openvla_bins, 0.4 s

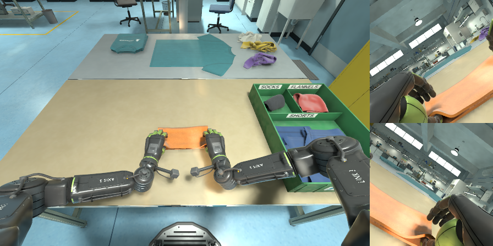R 96 82 716, -12 1 99, -4 -100 0, 33, tips 15 23 124, 21 71 125, 4 71 125, -12 72 121, -28 73 109. L -93 86 710, 13 1 99, -5 100 0, 33, tips 15 -23 124, 21 -71 125, 4 -71 125, -12 -71 122, -28 -73 109. Base. Head 0 50. Camera 1438, 0 -64 -77

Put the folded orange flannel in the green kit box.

130 135 121 128 128 128 88 128 128 128 128 128 128 128 128 128 128 128 128 128 128 128 126 136 121 128 128 128 88 128 128 128 128 128 128 128 128 128 128 128 128 128 128 128 128 128 128 128 128
